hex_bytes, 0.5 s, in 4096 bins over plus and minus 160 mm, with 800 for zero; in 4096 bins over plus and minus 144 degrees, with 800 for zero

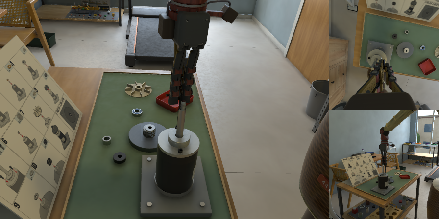R 48 313 505, 0 100 0, -28 0 96, 4. Base. Camera 568, 4 57 82, 100 -6 0

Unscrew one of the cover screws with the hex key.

7F77E68007FF7FF742FFF800800800
